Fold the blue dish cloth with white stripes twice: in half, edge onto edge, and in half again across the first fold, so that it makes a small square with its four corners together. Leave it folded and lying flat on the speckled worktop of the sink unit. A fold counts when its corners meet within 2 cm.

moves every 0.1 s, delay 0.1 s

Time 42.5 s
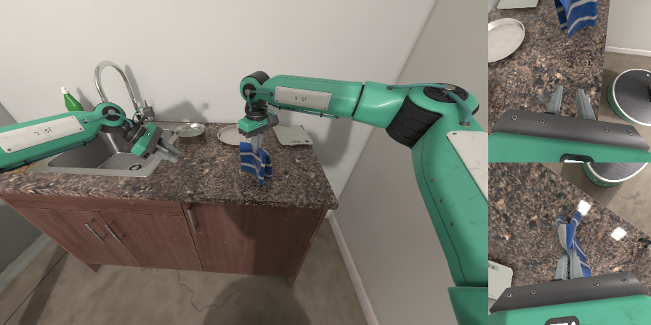C538 R505585377503600502425504434003e584531328 L442586373566573517503521402026e357545283

R493500497497472502500 L517503496
R498499498499461501500 L516502497
R501499498499453501500 L515503496
R502499499499448500500 L516502496
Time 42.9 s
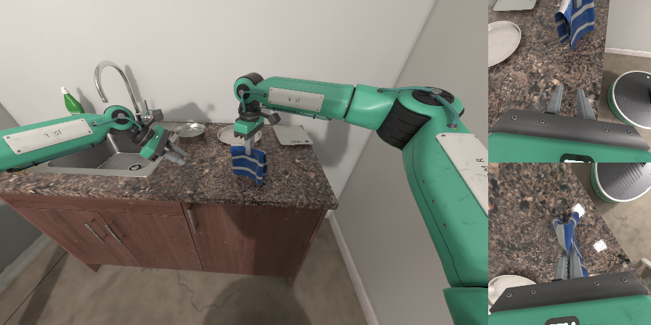C538 R502585376500600500462500408003e584533329 L448588372566573517502521402026e359545286

R501499499499445500500 L517502496
R501499499500445500500 L515503496
R501499499500444500500 L515503496
R501499499499444500500e497505502 L516502496
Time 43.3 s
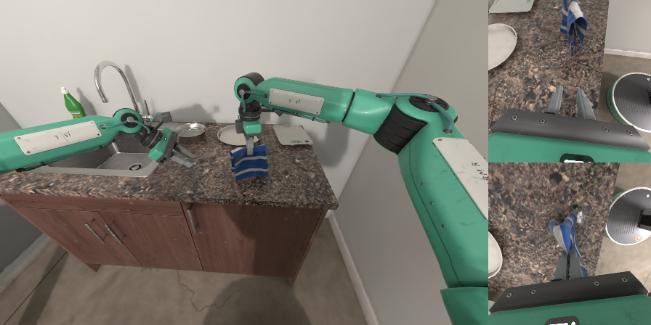C538 R502585376500600500538500408003e584537329 L455590370566573517503521402026e360544288

R501499499499444500500 L517502496
R501499499499444500500 L516502497
R501500499499444500500 L514503497e507496507
R502500499500447500500 L513502497e507497507
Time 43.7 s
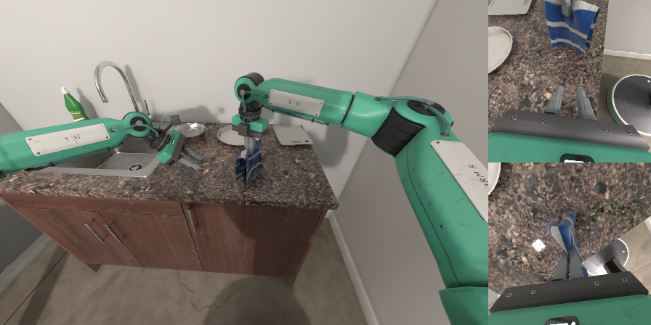C538 R502585376500600500593500464003e584539330 L461591369566573517503521402026e363543290

R506502500501466504500 L511501497
R511505502500487508500 L508500497
R515508506499498512500
R516509509500500514500 L502499499
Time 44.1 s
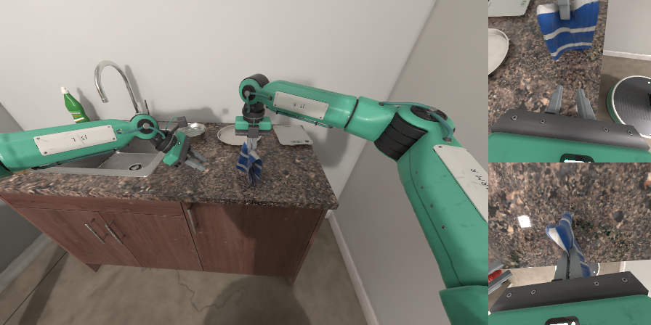C538 R505587377493600500600507503003e591543329 L465592369566573517502521402026e364543292

R515509511500500515500
R514508512500500513500
R514508515500500508500
R513507516
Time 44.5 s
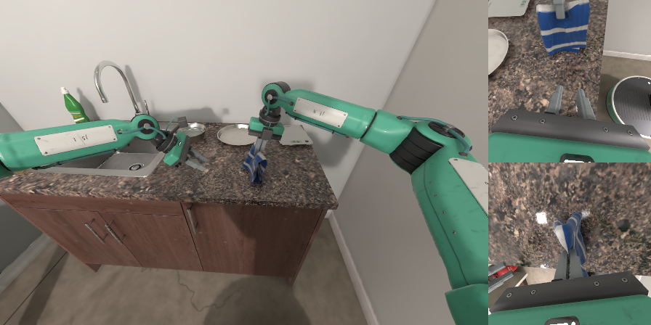C538 R511591382474597499597526503003e600551326 L465592369566573517502521402026e364543292

R510505514500500501500
R507503510
R504501505
hold
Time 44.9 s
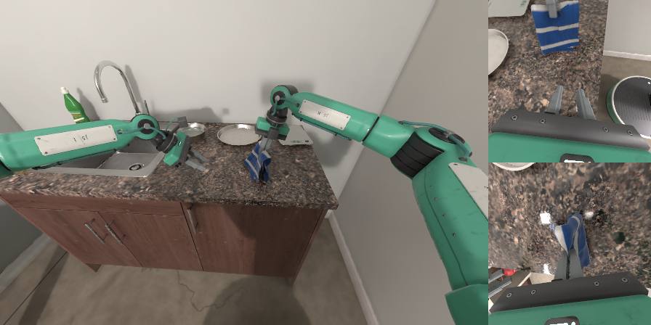C538 R515593388472596499596528503003e600552326 L465592369566573517502521402026e364543292

hold
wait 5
R507498499 L505499498499500500500
R515498499 L510499498498500500497
R525499499500500503500 L518500498497500501500
